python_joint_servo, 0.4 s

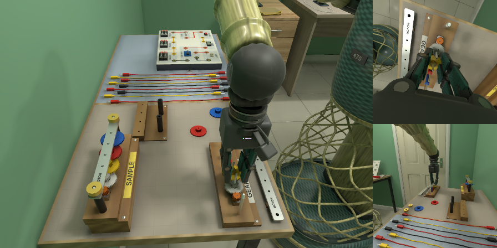R joints 108 1 72 91 -72 -72 2, 651 259 82, 0 0 -100, 99 -13 0, 24. Torso joints 551. Camera 817 577 499, -14 -75 -65, -98 18 1
arm.servo_j([1.880, 0.019, 1.251, 1.589, -1.253, -1.265, 0.030])
arm.gripper.move(0.024)
torso.move(0.551)

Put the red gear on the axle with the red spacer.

arm.servo_j([1.928, 0.082, 1.297, 1.621, -1.216, -1.323, 0.005])
arm.gripper.move(0.027)
